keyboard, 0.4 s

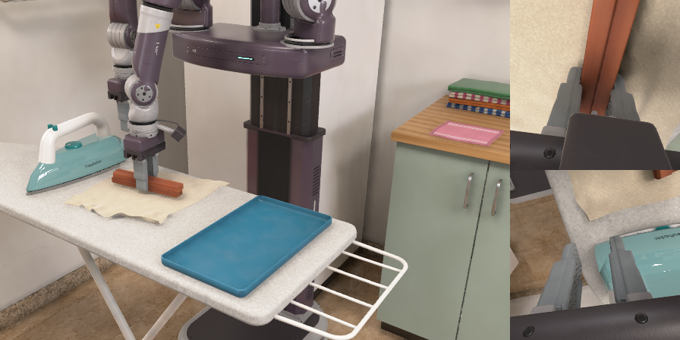R -311 427 1327, 0 100 0, -61 0 -79, 30. L -251 523 1179, -1 100 0, 45 1 89, 27. Base. Camera 1425, 0 38 92, 100 -1 0

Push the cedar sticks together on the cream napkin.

L> a13 f7 s25 x4
